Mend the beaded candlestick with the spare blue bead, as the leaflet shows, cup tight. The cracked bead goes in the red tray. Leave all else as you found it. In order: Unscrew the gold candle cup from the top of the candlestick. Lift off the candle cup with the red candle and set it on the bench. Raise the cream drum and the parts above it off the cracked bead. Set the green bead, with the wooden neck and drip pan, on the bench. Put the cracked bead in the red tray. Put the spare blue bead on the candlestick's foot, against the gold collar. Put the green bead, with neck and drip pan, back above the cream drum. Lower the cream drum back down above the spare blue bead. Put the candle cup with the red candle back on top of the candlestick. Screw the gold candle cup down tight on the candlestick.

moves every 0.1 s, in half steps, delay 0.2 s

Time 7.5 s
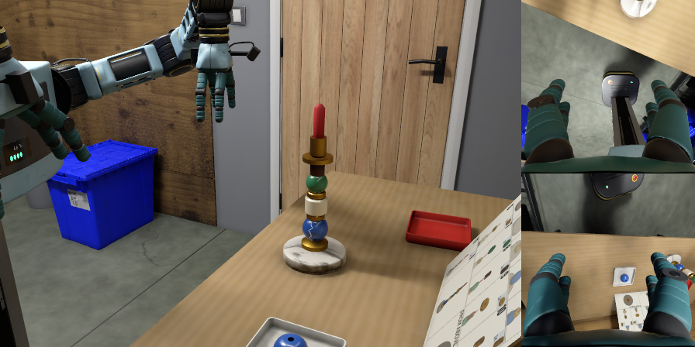C520 R433546374512598516540480590112t519434631i519566631m481566631r481434631e358515345 L477551488500600500487500401111t519566631i519434631m481434631r481566631e445529549

R494526495525502498500e501576477
R501528511524496499500e521576478
R510526526521488499500e536574478
R515520541517484501500e556564482
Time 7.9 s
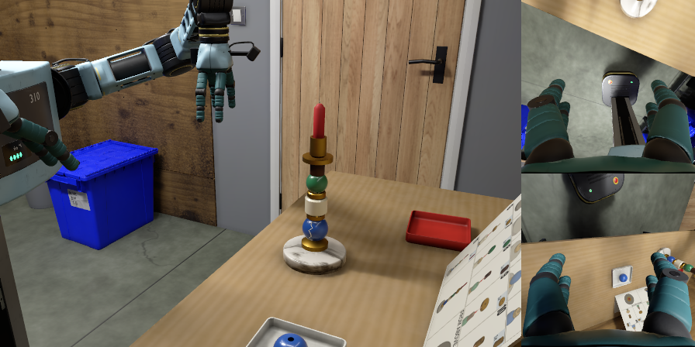C520 R431549371516593532544464583112t519434631i519566631m481566631r481434631e354529341 L477551488500600500487500401111t519566631i519434631m481434631r481566631e445529549

R522514552512478502500e568552486
R523510560505476504500e579538492
R523504563497474503500e581516496 Le498496499
R520498563490474502500e577498504
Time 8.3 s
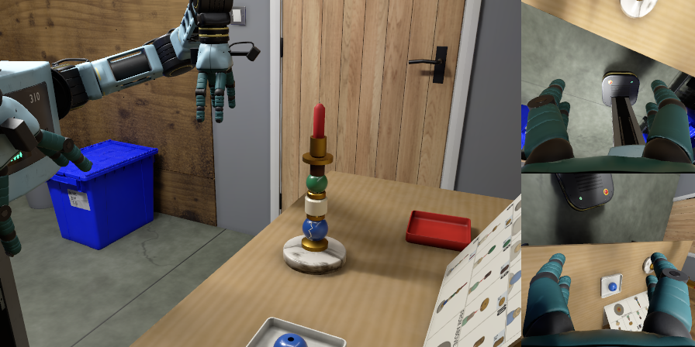C520 R434553378511590543535456583112t519434631i519566631m481566631r481434631e361540338 L477551488500600500487500401111t519566631i519434631m481434631r481566631e445529549

R519492562483474502500e576478508
R515488557477476502500e571462512
R512488546473480501500e558454514
R506486536472484500500e546448517 L497500503
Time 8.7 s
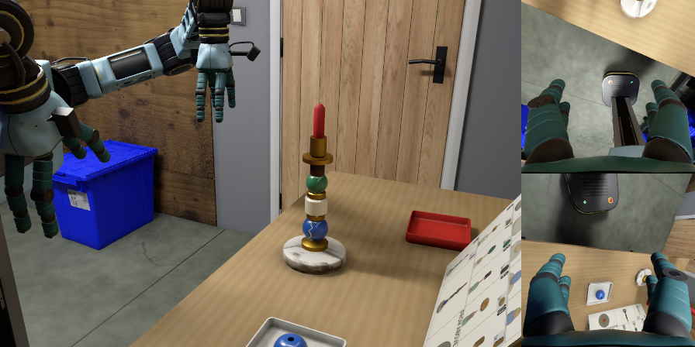C520 R437553387504592540524460589112t519434631i519566631m481566631r481434631e375541338 L477551488500600500487500401111t519566631i519434631m481434631r481566631e445529549

R504486527469488500500e537444518
R500486518470492499500e528442520
R501486511472496500500e519446518
R501488506474498500500e512452517
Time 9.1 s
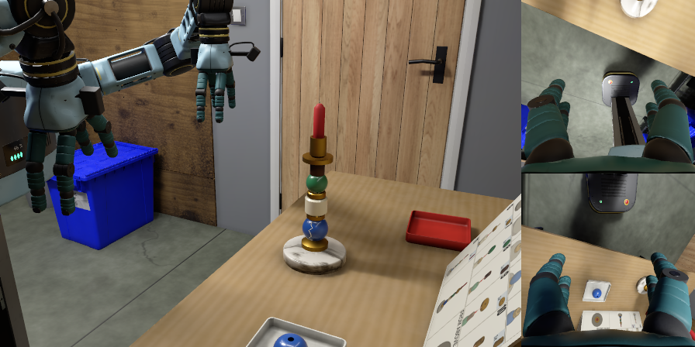C520 R439551394499597523514477596112t519434631i519566631m481566631r481434631e384533341 L477551488500600500487500401111t519566631i519434631m481434631r481566631e445529549

R499488502477500499500e507458516
R498490499481502498500e504466514
R497490497486502499500e502474510
Re502484507
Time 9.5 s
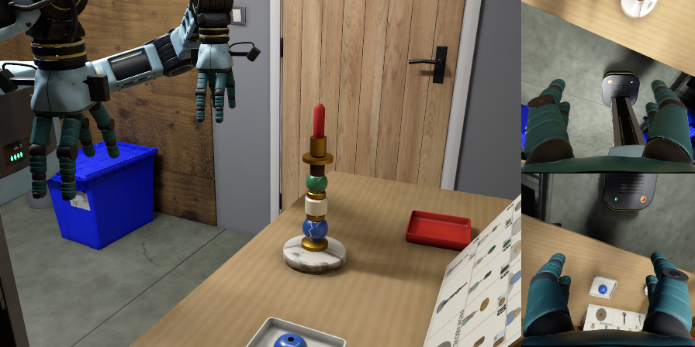C520 R440549394499600506512495599112t519434631i519566631m481566631r481434631e387524344 L477551488500600500487500401111t519566631i519434631m481434631r481566631e445529549

R497496500496500499500
hold
hold
hold
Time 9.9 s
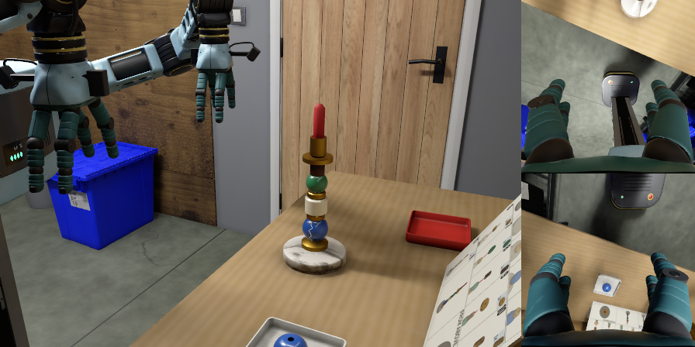C520 R440548394500600501513499599112t519434631i519566631m481566631r481434631e387520345 L477551488500600500487500401111t519566631i519434631m481434631r481566631e445529550

hold
hold
R496498502
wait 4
B504503501
B512509504
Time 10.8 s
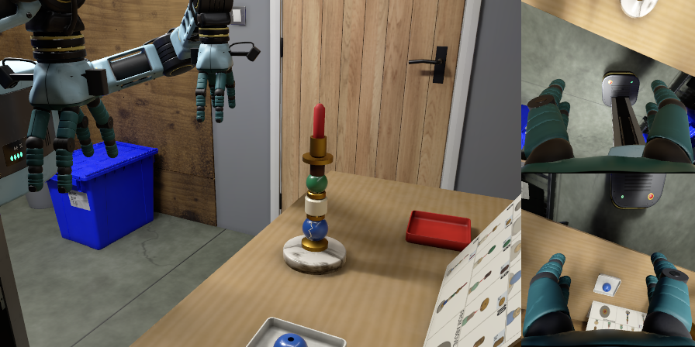C520 R439548394500600500513500599112t519434631i519566631m481566631r481434631e387520345 L477551488500600500487500401111t519566631i519434631m481434631r481566631e445529549

R502500504 B522516507
B532523511
B540529513
B546533515
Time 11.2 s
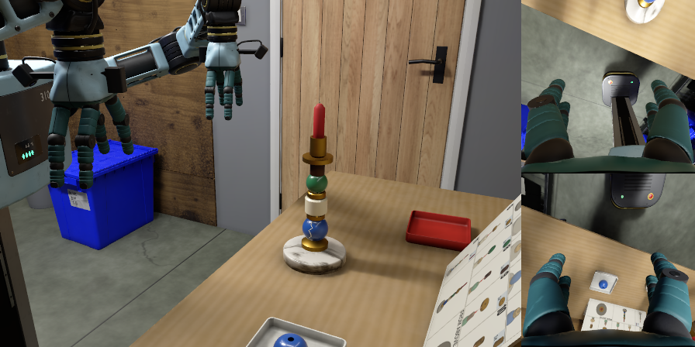C520 R444548397501600501512499599112t519434631i519566631m481566631r481434631e393520348 L481551492500600501488501401111t519566631i519434631m481434631r481566631e449529553

B550536516
B552538517
B552539517
B550537517
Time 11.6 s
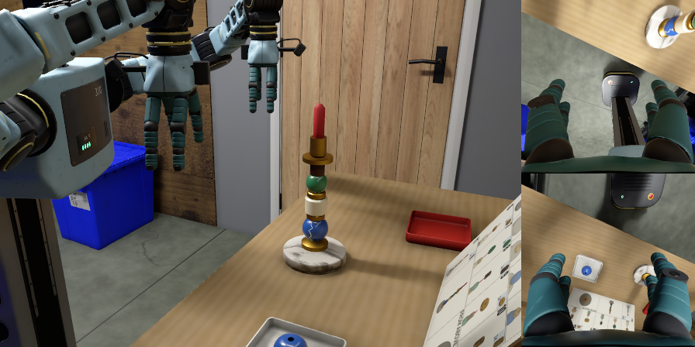C520 R472548415500600500507500600112t519434631i519566631m481566631r481434631e419520361 L504551511500600500493500400111t519566631i519434631m481434631r481566631e466529568

B546534516
B540529514
B533523510
B524516507
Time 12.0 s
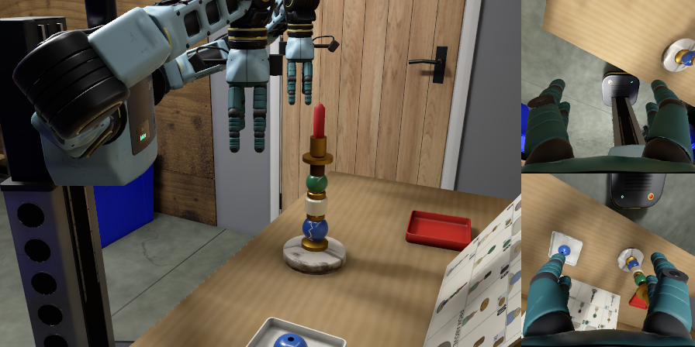C520 R497548434500600500502500600112t519434631i519566631m481566631r481434631e447520377 L524551532500600500498500400111t519566631i519434631m481434631r481566631e484529587

B513510504
hold
hold
hold
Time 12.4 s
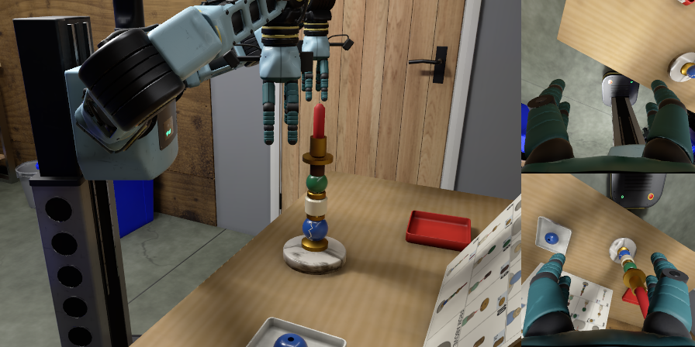C520 R508548441500600500500500600112t519434631i519566631m481566631r481434631e461520386 L533551540500600500500500400111t519566631i519434631m481434631r481566631e492529596

hold
hold
hold
hold
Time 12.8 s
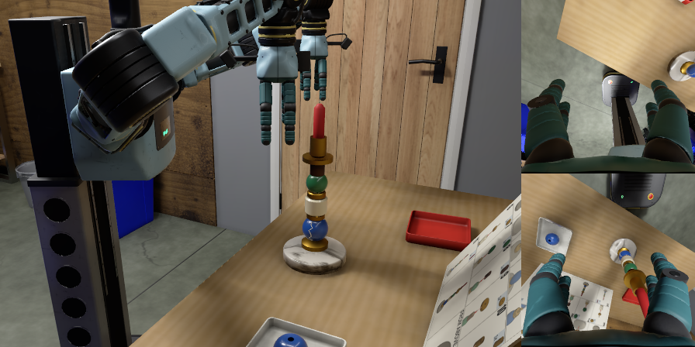C520 R506548441500600501500499600112t519434631i519566631m481566631r481434631e461520386 L531551539500600500499500400111t519566631i519434631m481434631r481566631e492529596

hold
hold
hold
R502496510500502500500 L498508496499492504500t500495500i500505500m500505500r500495500e500494497
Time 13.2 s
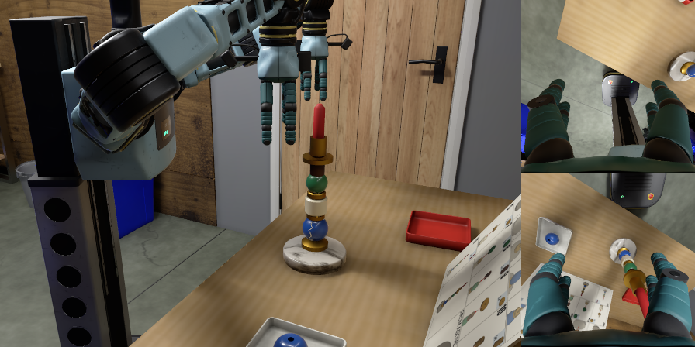C520 R507548441500600500500500600112t519434631i519566631m481566631r481434631e461520386 L532551539500600500500500400111t519566631i519434631m481434631r481566631e492529596

R508494522500504500500 L496518489500484510500t500488500i500512500m500512500r500488500e499488494
R523490542500512500500 L493536476498466522500t500488500i500512500m500512500r500488500e501480486
R537492559500520500500 L492554465496452530500t500497501i500506502m500506502r500494502e504478480
R557504570500534500500 L495564452491442539500t500497500i500503500m500503500r500497500e509486474
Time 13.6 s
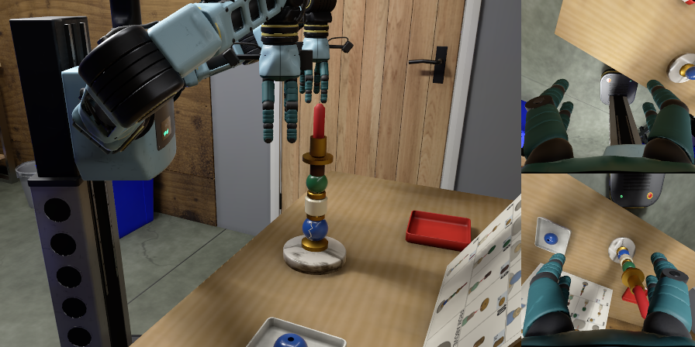C520 R508548443500600500502500600112t519434631i519566631m481566631r481434631e462519387 L531553538496600500506500400100t519558631i519441631m481441631r481559631e492528595

R569518570500548500500 L496568445484438544500t500495501i500507501m500507501r500493501e517508473
R571534556500554497500 L497568435478436549500t500487501i500518501m500518501r500482501e522534477
R563542539500552497500t500506500i500494500m500494500r500506500 L496568429472438550500t500500499i500500499m500500499r500500499
R546536520500542497500t500512500i500488500m500488500r500512500 L497566422466442550500t500497500i500504500m500504500r500496500
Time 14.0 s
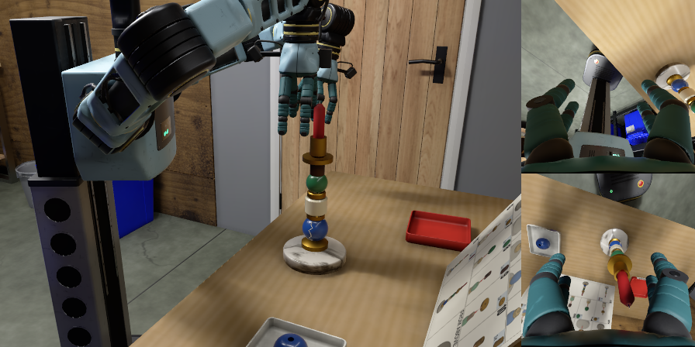C520 R518549455499600500524500597112t519434631i519566631m481566631r481434631e471513396 L530564529474596489539500408086t519552632i519449632m481449632r481551632e494526591

R529526509501534498500t500512500 L496564419461444548500t500506499i500492498m500492498r500508498
R513514503501550498500t500511500i500489500m500489500r500511500 L496560414453446547500
R504506501500574497500t500511500i500489500m500489500r500511500e498490506 L497558412449448543500t500504499
R499500502500594497500t500509500i500489500m500489500r500511500 L498556408444450542500
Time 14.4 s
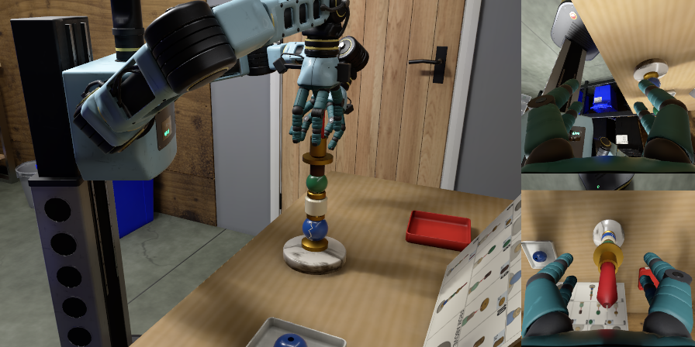C520 R526555458499600500548501588092t519446631i519555631m481555631r481445631e477512401 L530576515456579458569500428083t519550632i519451632m481451632r481549632e497536589

R497498500500600497500t500503500i500494500m500494500r500506500 L499556406440450539500
R497498500501602498500t500503500e493484505 L498554402435452535500i500499500m500499500r500501500
R497498500500596500500t500504500i500494500m500494500r500505500 L499550401433454531500
R497498500500566500500t500511499i500484499m500484499r500516499 L498544405437460526500
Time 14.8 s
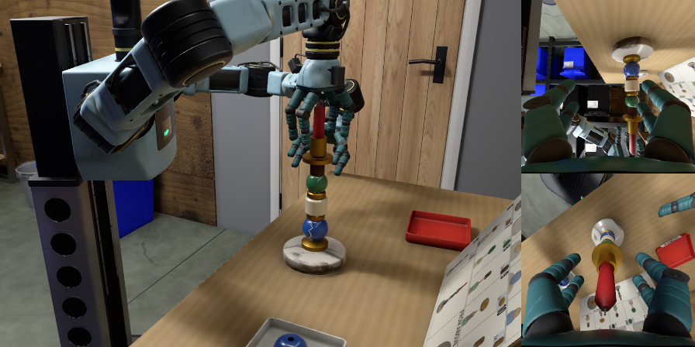C520 R527555458500600500587500549073t519455631i519545631m481545632r481455632e476511402 L530585497457548423587500451089t519553631i519448631m481448631r481552631e497552590

Rt500503500i500496500m500496500r500504500 L499540416442464520500
Rt500497500i500503500m500503500r500497500 L500530438456472513500
R499500502500502500500 L500520459470480509500
R499500502 L499510479
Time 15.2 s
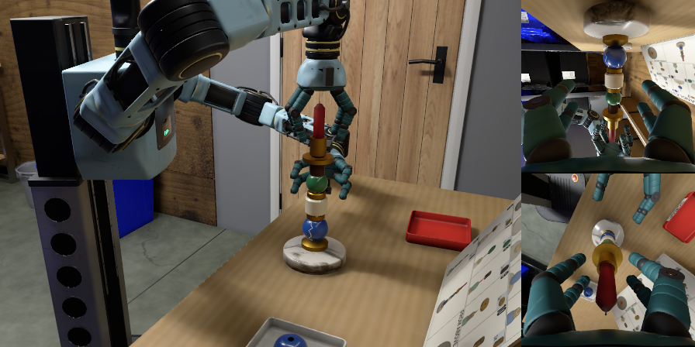C520 R527555458500600500599500514056t519463631i519536631m481535631r481464631e475508402 L530591482470514406595500469090t519553631i519447631m481447631r481553631e493572587

L498502490492494501500
hold
hold
hold
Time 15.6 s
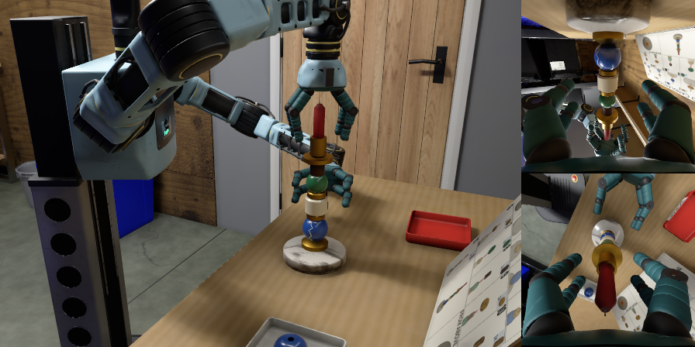C520 R527555458500600500599500513068t519457631i519542632m481542632r481458632e475508403 L531594476478500402598500478090t519553631i519447631m481447631r481553631e490580584

hold
hold
L497498503
hold
L496498502
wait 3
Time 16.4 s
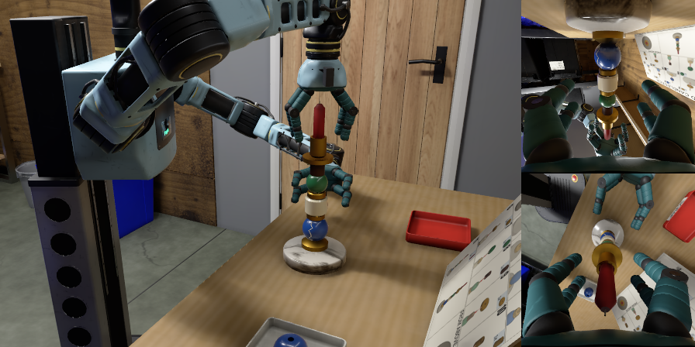C520 R527555458500600500599500513069t519457631i519542631m481542632r481457632e475509403 L530594476478500402598500478090t519553631i519447631m481447631r481553631e490580584

R497500500t500511500i500489500m500489500r500511500 L496498492t500488500i500512500m500512500r500488500
R497502500t500512500 L494498479
R496506499t500511500i500489500m500489500r500511500 L487498459t500488500i500512500m500512500r500488500
R497508497t500512499i500488499m500488499r500512499 L483500442t500499500i500505500m500505500r500495500
R497510497t500512500i500488500m500488500r500512500 L481500435t500495500i500507500m500507500r500493500
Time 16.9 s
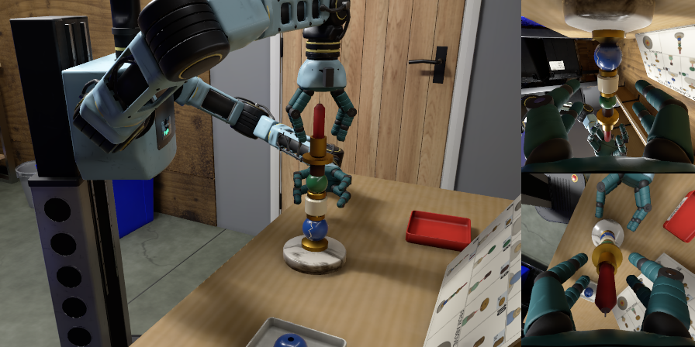C520 R527556458500600500599500513051t519467631i519534632m481534632r481466632e475509403 L530594474478500402598500478070t519543631i519456631m481456631r481544631e490580583

R496510499t500502499i500497499m500497499r500503499 L481500435t500495500i500504500m500504500r500496500
R496508499t500506498i500489497m500489497r500511497 L484498448t500495500i500505500m500505500r500495500
Rt500505500i500494500m500494500r500506500 L489498463i500505500m500505500r500495500
Rt500503501i500496501m500496501r500504501 L492498481t500492499i500513498m500513498r500487498
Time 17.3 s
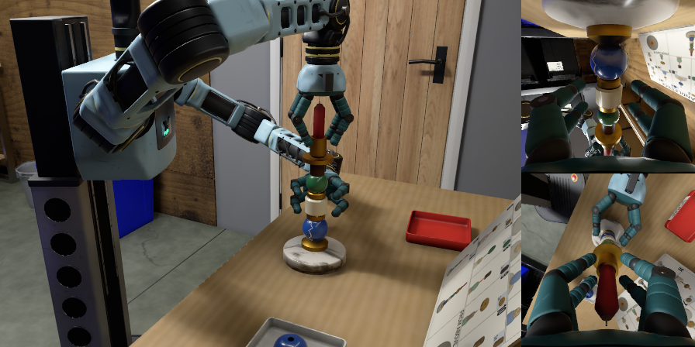C520 R526558458500600500599500513032t519476631i519524631m481524631r481475631e475509402 L527594463478500402598500478058t519537631i519463631m481463631r481538631e491582576

Rt500502501i500498501m500498501r500503501 Lt500490500i500510500m500510500r500490500
Rt500504500i500496500m500496500r500504500 Lt500488500i500512500m500512500r500488500
Rt500505500i500495500m500495500r500505500 Lt500498500i500503500m500503500r500496500
Rt500505500i500495500m500495500r500505500 Lt500496498i500510497m500512497r500487497
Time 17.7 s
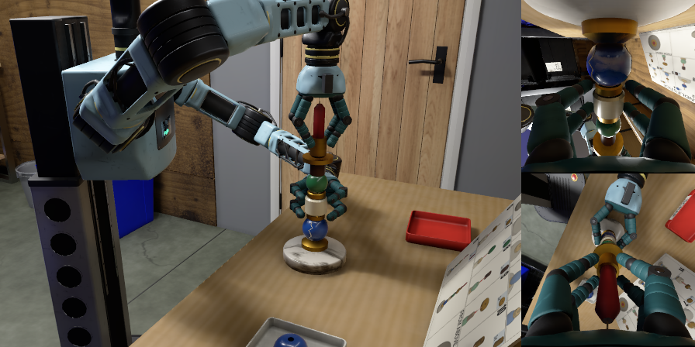C520 R526558458500600500599500513021t519481631i519518631m481518631r481482631e475510401 L526594459478500402598500478039t519528631i519473631m481472631r481529631e492582573

Rt500504500i500495500m500495500r500505500 Lt500490496i500518493m500522492r500477492
Rt500505500i500495500m500495500r500505500 Lt500489496i500519493m500523492r500476492
R499500502t500504499i500494498m500495498r500505498 L499498502r500476492
Rt500506497i500489495m500491496r500509496
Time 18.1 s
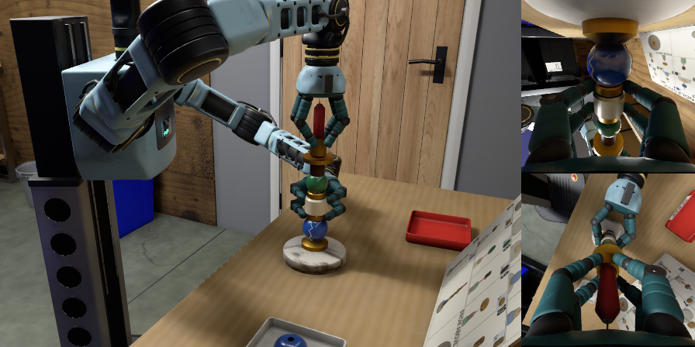C520 R526558458500600500599500513011t519486631i519514631m481513631r481487631e475510401 L526594459478500402598500478031t519525630i519478630m481474631r481528631e492582573

Rt500506496i500488494m500491495r500509495
Rt500507496i500487494m500490495r500510495
R497498500501476498500t500510496i500484493m500487494r500513494 Lt500491498
R497496500501432498500m500488495e504508498
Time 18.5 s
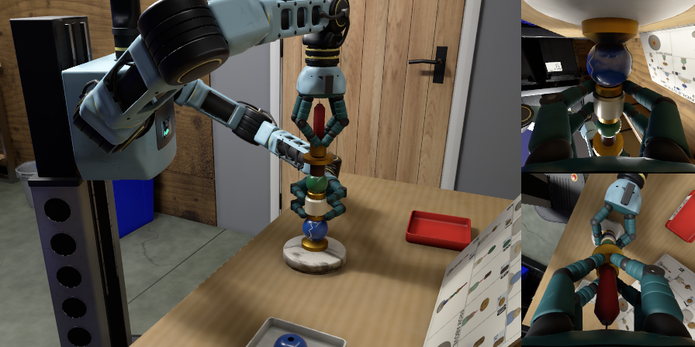C520 R526558458500600500599500513006t519489630i519511630m481508629r481491629e475510402 L526594459478500402598500478030t519524629i519478630m481474631r481528631e492582573

R497496500500392500500
R497498500498372499500t499508497i500484492m500487494r500514493
R497498500500366500500t499509496i500482491m500485492r500517492e510516498
R497498500500366500500t499510495i500480489m500483490r500519490
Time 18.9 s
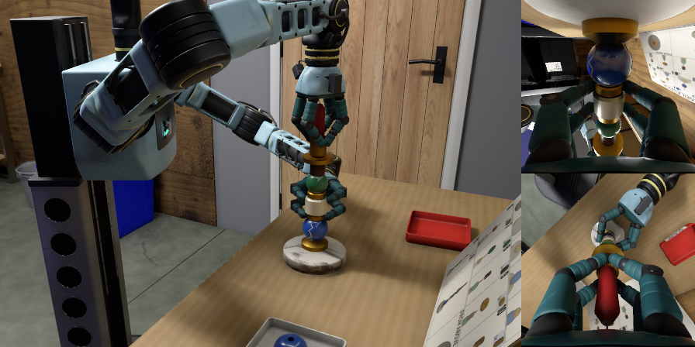C520 R526558458500600500584500554000t520493628i519509630m481506629r481493629e475511401 L526594459478500402598500478030t519524630i519478630m481474631r481528631e492582573

R497498500499366502500i500480489
R497498500500366500500m500484491e511518499
R497498500500366500500i500480490r500517491
R497498500500366500500
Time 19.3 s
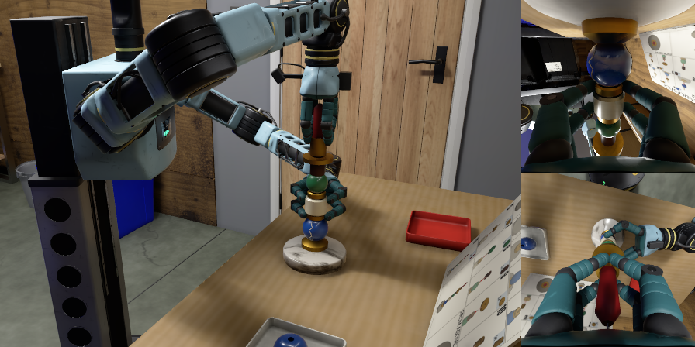C520 R526558458500600500518500598000t520495628i519508629m481504628r481494628e477514400 L526594459478500402598500478030t519524630i519478630m481474631r481528631e492582573

R497498500498366499500e510514500
R498498499498366499500t499508496i500482490m500486492r500516491
R498498499500366500500
R498498499500366500500t498507497i500483491m500487493r500515492e508514499
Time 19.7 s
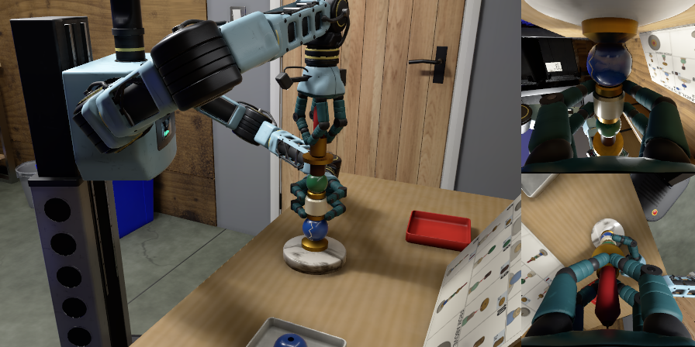C520 R526558458500600500449500586000t520495628i519508630m481504628r481494629e479518400 L526594459478500402598500478030t519524630i519478630m481474631r481528631e492582573

R498498499500366500500r500514493
R497498500500366500500i500484492
R497498500500366500500t499506497m500488494e507514501
R500498500500366500500t499506498i500485493m500489495r500513494
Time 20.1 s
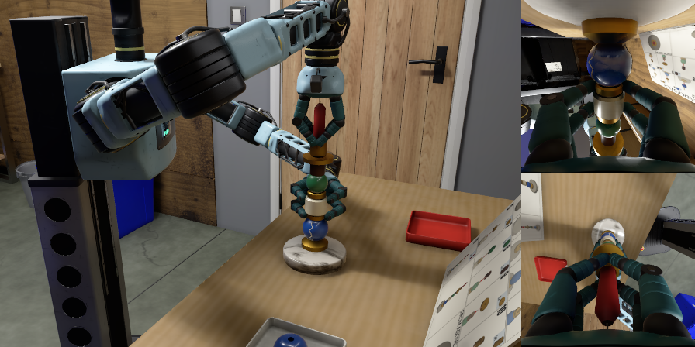C520 R526558458500600500401500510000t520495628i519508630m481504628r481494629e480520399 L526594459478500402598500478030t519524630i519478630m481474631r481528631e492582573

R500498500501390498500t499504499i500487494m500491496r500511495
R500498500501434498500t499498501i500496498m500500499r500502499
R500500500500498500500t499490502i500506501m500510502r500492501e499494502
R500500500498564499500t499488502i500510501m500513502r500488502
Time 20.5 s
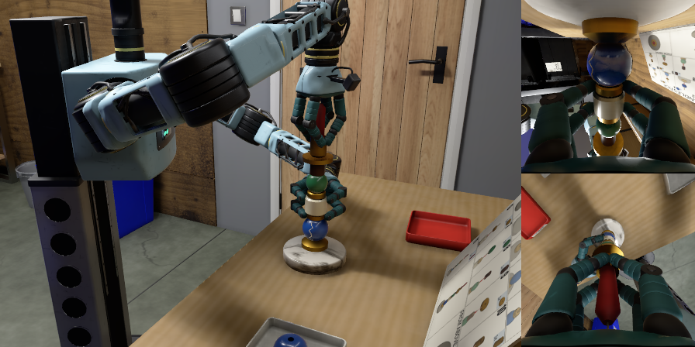C520 R526558458500600500420500440000t520494629i519508630m481505629r481494629e481523399 L526594459478500402598500478030t519524630i519478630m481474631r481528631e492582573

R499500502498610499500t499488502i500511501m500514502r500487502
R497500500500632500500t499493501i500510501m500512502r500489502
R497498500500636500500t499498500i500504500m500506501r500496500e495484503
R497498500500636500500t500501500i500499500m500500501r500500499
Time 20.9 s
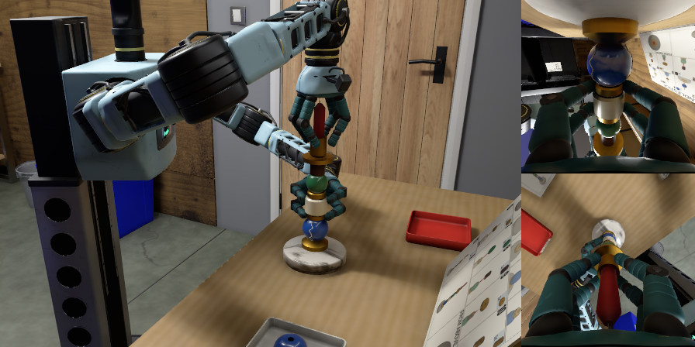C520 R526558458500600500403500474019t519482631i519517631m481517631r481483631e481522399 L526594459478500402598500478030t519524630i519478630m481474631r481528631e492582573

R499498502500636500500i500498500m500498500r500502500
R497498503500636500500t500501500e495484503
R497498503500636500500
R497498503500636500500m500499500e492480504
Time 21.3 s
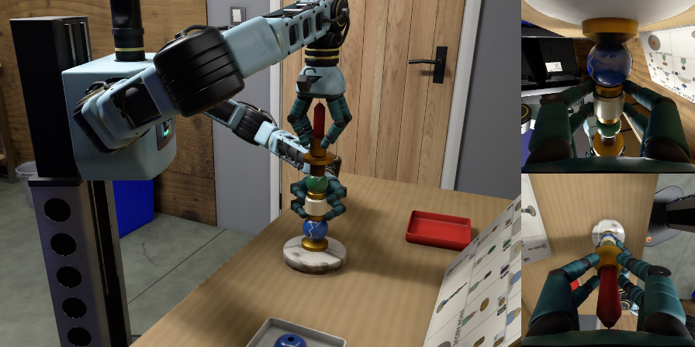C520 R526558458500600500416500554020t519482631i519518631m481519632r481481631e480520399 L526594459478500402598500478030t519524630i519478630m481474631r481528631e492582573

R499498502500636500500
R497498500500636500500e491480505
R497500500500634500500
R497498503500634500500
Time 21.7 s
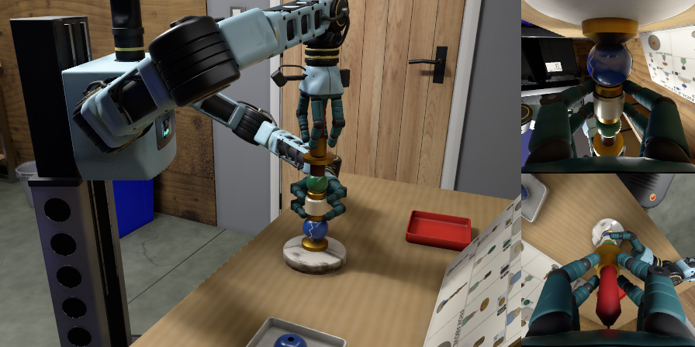C520 R526558458500600500484500599020t518482631i519518631m481518631r481482631e478516400 L526594459478500402598500478030t519524630i519478630m481474631r481528631e492582573

R499498502500636500500e492480506
R499498502500636500500
R497498500500636500500
R497498500498636499500e491480508
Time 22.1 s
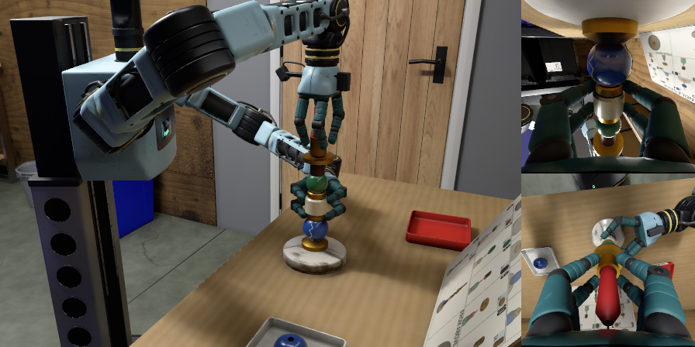C520 R526558458500600500562500578020t518482631i519518631m481518631r481482631e477513401 L526594459478500402598500478030t519524630i519478630m481474631r481528631e492582573

R499500502498636499500
R497498503498636499500e488476511
R497498503501636498500
R496498502501636498500e487476510
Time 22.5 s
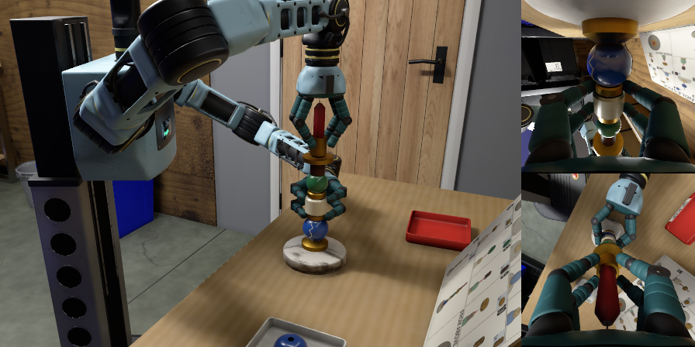C520 R526558458500600500600500506020t518482631i519518631m481518631r481482631e475510402 L526594459478500402598500478030t519524630i519478630m481474631r481528631e492582573

R497498500501634498500
R497498500500634500500
R499498502500636500500
R497498503500636500500
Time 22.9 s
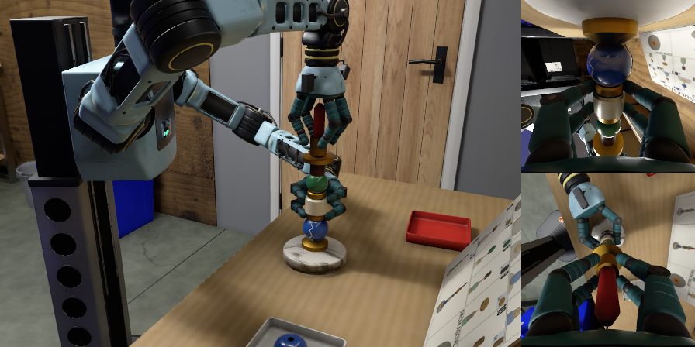C520 R526558458500600500572500430020t518482631i519518631m481518631r481482631e472506403 L526594459478500402598500478030t519524630i519478630m481474631r481528631e492582573

R499498502498636499500t500505500i500495500m500494500r500506500
R496498502498636499500
R499498502498610499500t500505500i500495500m500494500r500506500
R496498502500566500500t500502499i500496499m500496499r500504499
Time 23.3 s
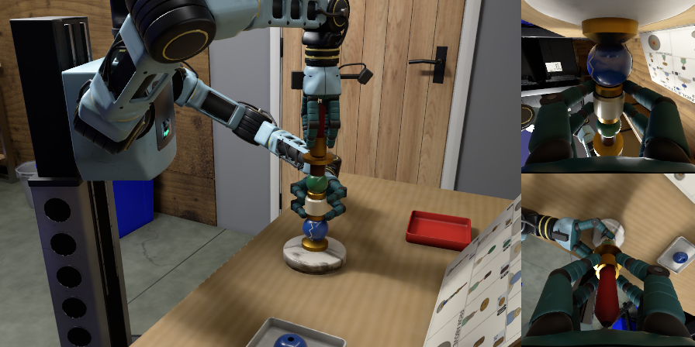C520 R526558458500600500496500400016t518484631i519516631m481516631r481484631e471503405 L526594459478500402598500478030t519524630i519478630m481474631r481528631e492582573

Rt500507497i500489496m500488495r500511495
R499500502t500512495i500482492m500481491r500518491
Rt500509497i500487494m500487494r500514494
Ri500488494m500490495
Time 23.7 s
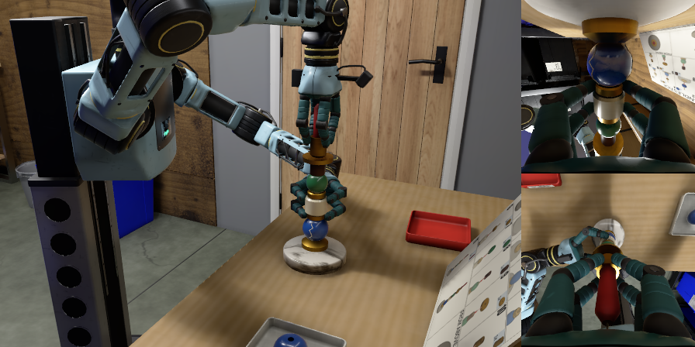C520 R526558458500600500458500409006t519489630i519511630m481509630r481490630e470501406 L526594459478500402598500478030t519524630i519478630m481474631r481528631e492582573

R499498502500476500500t500506498i500488495m500490495r500512495
R499498502500432500500i500489495r500511495
R499498502500394500500t499504498i500491496m500492496r500509496e513520490
R499498502500372500500t499502499i500493497m500495498r500506497
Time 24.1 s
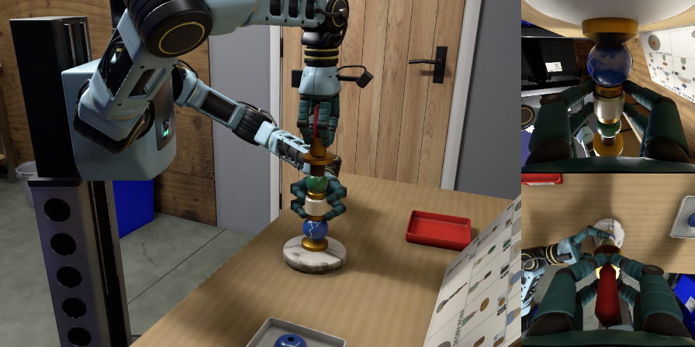C520 R526558458500600500465500406000t519492629i519509630m481507629r481492629e470501406 L526594459478500402598500478030t519524630i519478630m481474631r481528631e492582573

R499498502500366500500t499501500i500495499m500498500r500504499
R499498502500366500500t499500500i500497499m500499500r500502499e515524489
R499498502500366500500i500497499m500499500
R499498502500366500500t499500501i500498500m500501500r500501500
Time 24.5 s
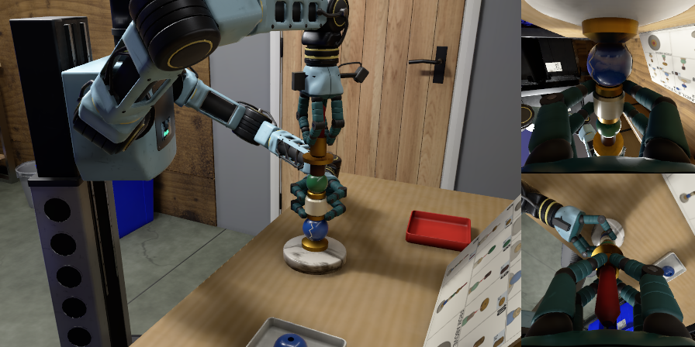C520 R526558458500600500530500405001t519492629i519509630m481507629r481492630e472505404 L526594459478500402598500478030t519524630i519478630m481474631r481528631e492582573

R497498503500366500500t499499501i500499500r500501500e514522493
R496500502500368500500m500502500r500500501
R496500502500366500500m500502501e511518496
R497500500500366500500t499499500i500499500r500499500
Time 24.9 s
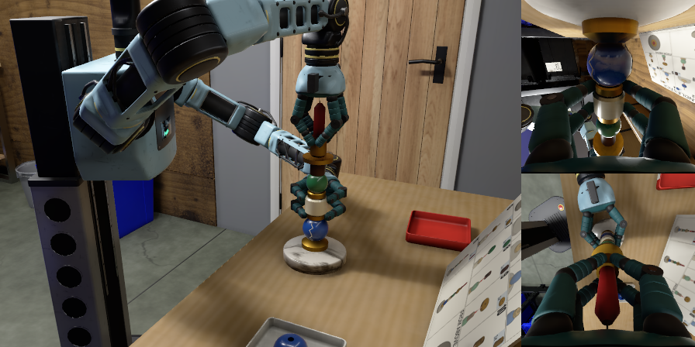C520 R526558458500600500594500467003t519491630i519510631m481507630r481491630e474509402 L526594459478500402598500478030t519524630i519478630m481474631r481528631e492582573

R497500500499366502500
R499500502499366502500e511516499
R499500502499366502500i500499499m500502500
R497500500500366500500t499499501i500499500
